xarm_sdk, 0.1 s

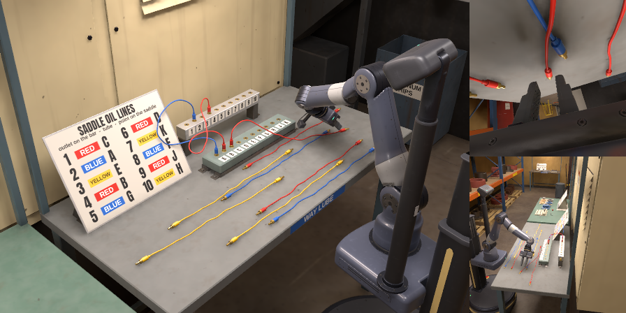R 524 -172 907, -1 -70 -71, 100 -1 -1, 24. Base. Camera -729 1206 1937, 68 -49 -54, -59 -81 0
arm.set_servo_cartesian([523.9, -172.1, 907.1, -179.6, 44.8, 89.6])
arm.set_gripper_position(189)
base.move(0.0, 0.0, 0.0)

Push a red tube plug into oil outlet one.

arm.set_servo_cartesian([524.9, -177.8, 903.5, -179.6, 44.8, 88.1])
base.move(-0.1, -0.1, 0.0)
